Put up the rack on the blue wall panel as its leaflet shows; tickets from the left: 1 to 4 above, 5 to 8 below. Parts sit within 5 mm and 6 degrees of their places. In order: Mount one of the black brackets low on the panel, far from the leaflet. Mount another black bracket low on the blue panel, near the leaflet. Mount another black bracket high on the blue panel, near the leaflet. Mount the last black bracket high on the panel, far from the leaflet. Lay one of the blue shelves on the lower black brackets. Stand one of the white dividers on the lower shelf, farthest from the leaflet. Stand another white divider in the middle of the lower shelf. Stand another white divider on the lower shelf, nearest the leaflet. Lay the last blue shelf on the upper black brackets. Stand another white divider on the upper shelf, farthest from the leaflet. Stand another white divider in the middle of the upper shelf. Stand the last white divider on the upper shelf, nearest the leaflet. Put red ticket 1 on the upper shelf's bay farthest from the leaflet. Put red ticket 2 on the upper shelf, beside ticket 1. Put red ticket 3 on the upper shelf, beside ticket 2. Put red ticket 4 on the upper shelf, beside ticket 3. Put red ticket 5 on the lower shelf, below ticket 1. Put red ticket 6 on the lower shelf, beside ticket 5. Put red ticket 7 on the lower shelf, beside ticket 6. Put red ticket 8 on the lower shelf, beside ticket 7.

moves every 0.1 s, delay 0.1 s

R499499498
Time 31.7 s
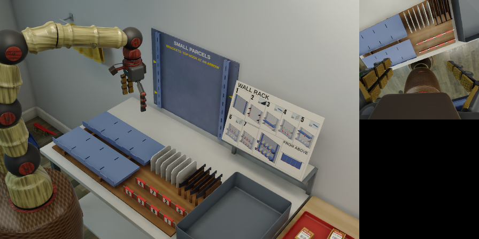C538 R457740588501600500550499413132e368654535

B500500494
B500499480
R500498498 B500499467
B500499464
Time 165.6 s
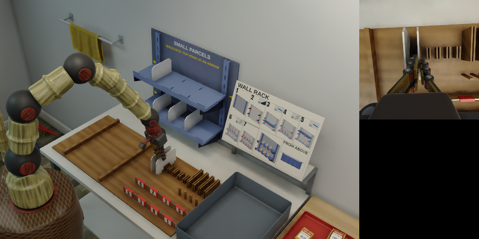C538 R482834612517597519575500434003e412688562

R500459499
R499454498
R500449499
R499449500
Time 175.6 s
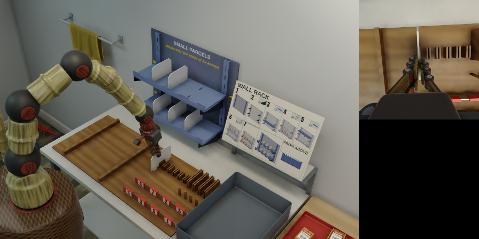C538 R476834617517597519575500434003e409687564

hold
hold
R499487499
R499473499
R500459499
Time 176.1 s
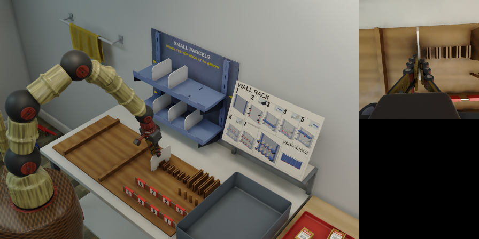C538 R476832617517597519575500434003e408686564

R500452499
R500448499
R500448500
R503447503
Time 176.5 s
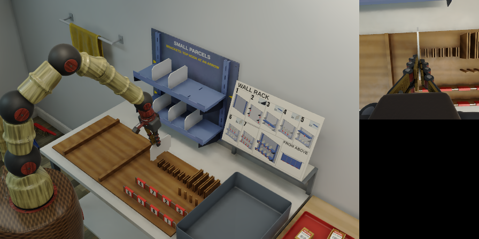C538 R475814617518596519575499434003e400677558

R507446507
R509446511
R510447513501500500500
R511446514
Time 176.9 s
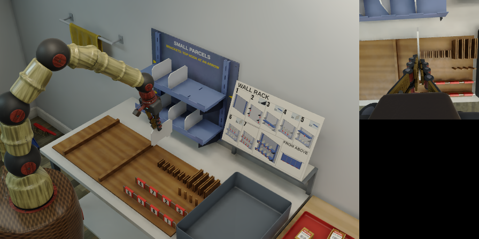C538 R478792620518597519575499434003e393670554

R511446513
R511446513
R511446513
R512447515
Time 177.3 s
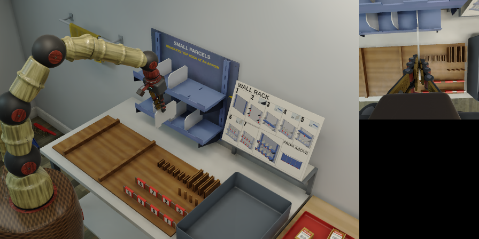C538 R482770626518596520575500434003e391667553

R514450517
R521461524
R529473532
R534487538
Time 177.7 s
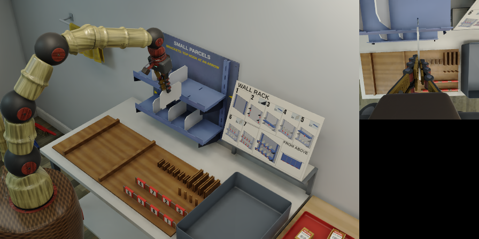C538 R489750634518596520575500434003e395667557

R536495540
R536499540
R535499539
R532502535
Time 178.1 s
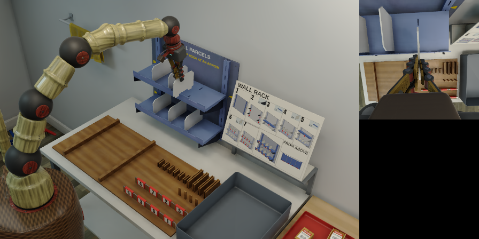C538 R504747651517597519575500434003e410678571

R527506529
R517512518
R507515507
R500509499
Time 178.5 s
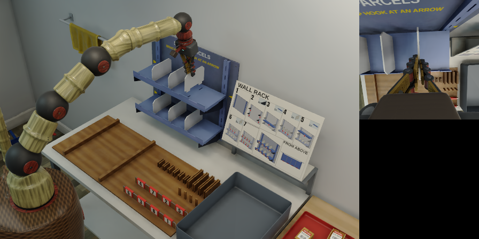C538 R515750664517597519575500433003e422693582

R498501497
hold
hold
hold
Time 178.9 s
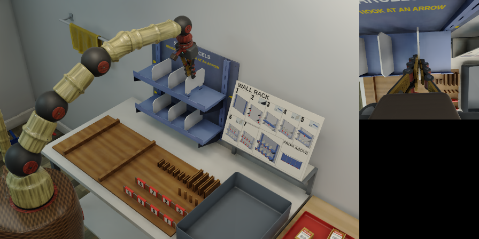C538 R515752664518596520575500433003e422693582

hold
hold
R498498497
hold
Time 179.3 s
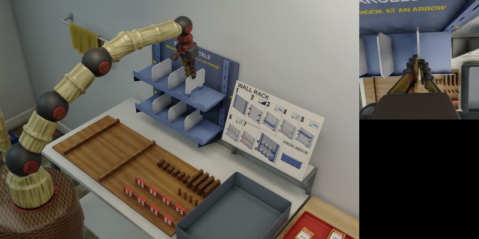C538 R516753664518596520575500434003e422693582

R499499498
hold
hold
R499502498
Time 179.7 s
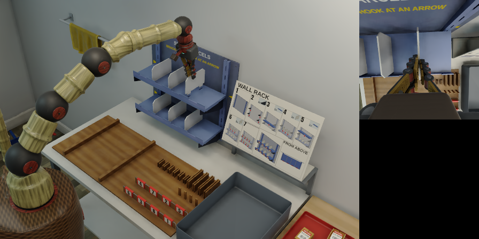C538 R516753664518596520575500434003e422693582

R499506498
R499509498
R499509498
R498509497
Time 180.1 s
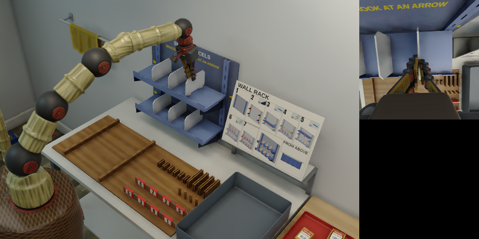C538 R516756664518596520575500434003e422693582

R498508497
R499504498
R499501498
hold
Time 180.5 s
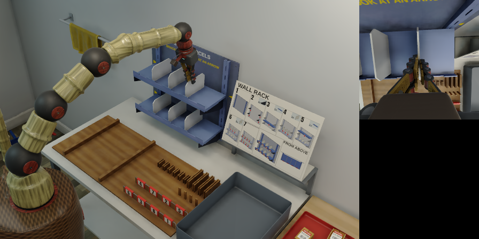C538 R515760664518596520575500434003e422693582

hold
R499501498500500500510
R499501498500500500508
hold
hold
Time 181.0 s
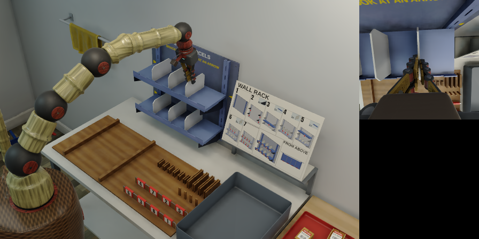C538 R515760664518596520575500434004e422693582

hold
hold
hold
hold
